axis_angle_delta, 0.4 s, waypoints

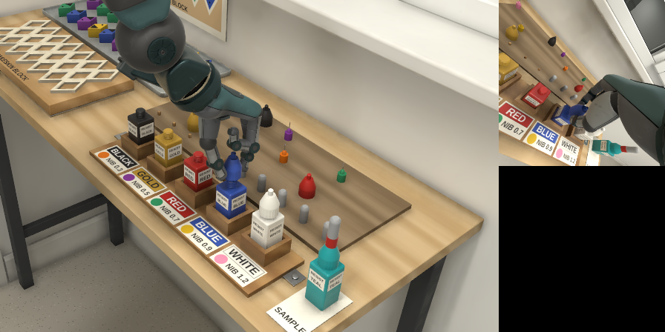R 586 -44 105, 0 -12 -99, 100 7 -1, 11, tips 15 28 124, 15 64 125, 7 44 63. Camera 208 -632 606, 46 67 -58, 84 -53 6

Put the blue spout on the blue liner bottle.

position: -0.1 0.0 -1.0; rotation: 0.58 -0.03 -0.82 9.7; gripper: 0.0; thumb: 0.1 0.8 -0.2; index: 0.1 -0.8 -0.2; middle: 0.0 0.0 0.0
